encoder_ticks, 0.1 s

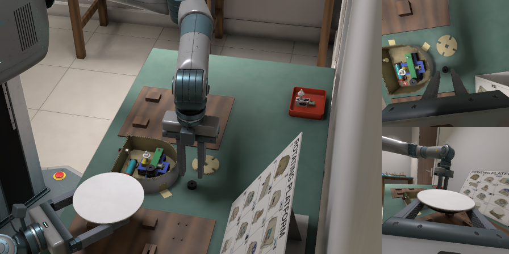R joints 56 59 -75 90 -1 43 -112, 657 -204 97, 31 95 0, 95 -31 0, 114. L joints 93 11 -98 69 -85 84 -8, 711 28 50, -1 0 -100, 91 42 0, 34. Torso joints 615. Base. Camera 1410 -852 1093, -48 61 -63, 79 61 -2
2686,2717,1192,3073,2036,2537,774,114,3103,2178,937,2829,1083,3008,1951,34,615,0,0,2048

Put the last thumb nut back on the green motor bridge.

2685,2717,1193,3073,2036,2538,774,112,3102,2179,936,2831,1081,3005,1951,34,615,0,0,2048
